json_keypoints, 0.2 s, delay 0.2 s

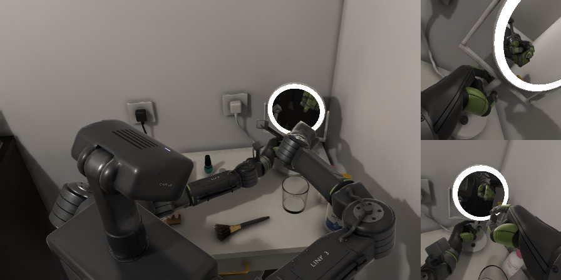R 643 62 958, 27 42 -86, 96 -2 30, 0, tips 33 78 94, 29 110 121, 5 40 64, -10 37 58, -22 37 55. L 759 107 846, 76 -63 -14, -64 -77 0, 0, tips 22 -47 117, 27 -70 124, 5 -36 84, -10 -40 66, -21 -39 60. Camera -197 -438 1774, 55 55 -63, 66 -75 -7
{"right": {"points": [610.3, 10.9, 1062.0, 633.6, 62.0, 955.5, 652.7, 61.7, 961.4], "thumb": [32.9, 78.4, 94.1], "index": [29.0, 110.2, 120.9], "middle": [5.2, 40.0, 64.4], "ring": [-9.8, 37.3, 58.3], "little": [-22.1, 37.4, 54.6]}, "left": {"points": [667.4, 183.0, 862.9, 752.5, 99.4, 846.0, 765.2, 114.8, 845.9], "thumb": [22.4, -47.0, 116.7], "index": [27.4, -70.2, 124.2], "middle": [5.3, -35.9, 84.3], "ring": [-10.1, -39.8, 66.2], "little": [-20.9, -39.0, 59.6]}}

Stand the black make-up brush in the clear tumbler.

{"right": {"points": [597.2, -29.6, 1156.5, 617.3, 15.9, 1046.8, 636.6, 15.8, 1052.1], "thumb": [32.7, 78.2, 94.4], "index": [29.0, 110.2, 120.8], "middle": [5.2, 40.0, 64.3], "ring": [-9.9, 37.3, 58.2], "little": [-21.6, 36.7, 54.9]}, "left": {"points": [662.2, 186.5, 867.6, 743.2, 96.8, 851.0, 769.4, 130.7, 850.9], "thumb": [15.0, -21.3, 124.5], "index": [16.5, -74.1, 125.4], "middle": [6.0, -42.9, 75.1], "ring": [-10.2, -39.9, 65.4], "little": [-21.3, -39.0, 59.1]}}
